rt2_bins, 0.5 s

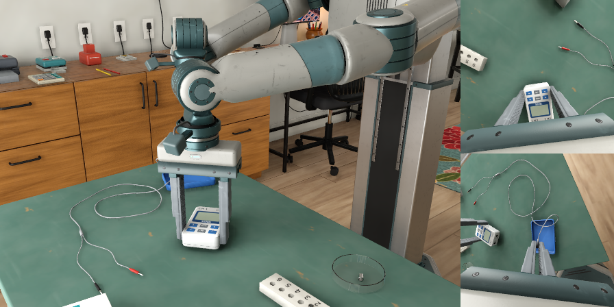R 683 -1 70, 18 28 -94, -52 -79 -33, 8. L 813 226 24, -1 0 -100, 66 -75 0, 64. Camera 1186 802 444, -56 -74 -37, -80 60 -1

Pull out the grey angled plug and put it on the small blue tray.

0 127 127 126 126 128 128 255 128 128 127 128 128 128 155
